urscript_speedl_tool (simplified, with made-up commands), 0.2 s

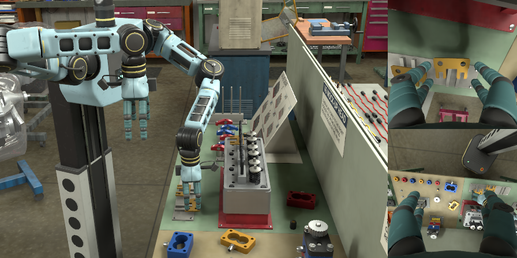R -154 433 1035, 0 100 0, -3 0 100, 112, tips 19 -66 131, 19 66 131, -19 66 131, -19 -66 131. L -27 786 1239, 0 100 0, 8 0 -100, 77, tips 19 47 132, 19 -46 132, -19 -46 132, -19 46 132. Base. Camera 831, -1 40 92, 100 2 0

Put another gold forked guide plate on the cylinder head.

right: speedl(in_tool([0.000, 0.000, 0.000, 0.00, 0.00, 0.00]), a=5)
right: rq_move(0)
right: set_thumb([0.000, 0.000, 0.000])
right: set_index([0.000, 0.000, 0.000])
right: set_middle([0.000, 0.000, 0.000])
right: set_ring([0.000, 0.000, 0.000])
left: speedl(in_tool([0.000, 0.002, 0.028, -0.04, 0.00, -0.05]), a=5)
left: rq_move(73)
left: set_thumb([0.000, 0.029, -0.003])
left: set_index([0.000, -0.046, -0.003])
left: set_middle([0.000, -0.046, -0.003])
left: set_ring([0.000, 0.044, -0.003])
set_base([0.000, 0.000, 0.00])
